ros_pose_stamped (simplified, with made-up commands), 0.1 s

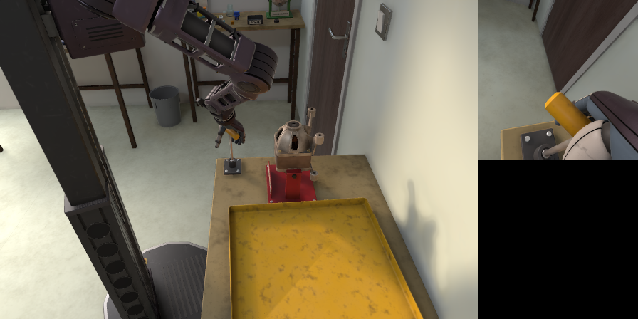R 318 59 109, -30 4 -95, 88 39 -26, 65, tips 13 3 106, 18 78 106, 3 82 105, -10 82 102, -23 83 89. Base. Camera 53 -822 767, 26 74 -62, 93 -36 -4
pose: {position: {x: 0.3183, y: 0.0594, z: 0.1091}, orientation: {x: -0.547, y: -0.823, z: 0.067, w: 0.137}}
gripper: {position: 0.0650}
thumb: {thumb_x: 0.0127, thumb_y: 0.0025, thumb_z: 0.1059}
index: {index_x: 0.0176, index_y: 0.0779, index_z: 0.1062}
middle: {middle_x: 0.0035, middle_y: 0.0823, middle_z: 0.1054}
ring: {ring_x: -0.0103, ring_y: 0.0822, ring_z: 0.1023}
little: {little_x: -0.0235, little_y: 0.0825, little_z: 0.0886}
base: {forward: 0.0000, left: 0.0000, turn_left: 0.000}

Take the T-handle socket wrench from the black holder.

pose: {position: {x: 0.3165, y: 0.0555, z: 0.1125}, orientation: {x: -0.543, y: -0.816, z: 0.140, w: 0.137}}
gripper: {position: 0.0722}
thumb: {thumb_x: 0.0126, thumb_y: -0.0030, thumb_z: 0.1043}
index: {index_x: 0.0176, index_y: 0.0817, index_z: 0.1053}
middle: {middle_x: 0.0035, middle_y: 0.0814, middle_z: 0.1053}
ring: {ring_x: -0.0104, ring_y: 0.0822, ring_z: 0.1026}
little: {little_x: -0.0234, little_y: 0.0828, little_z: 0.0891}
base: {forward: 0.0000, left: 0.0002, turn_left: 0.000}
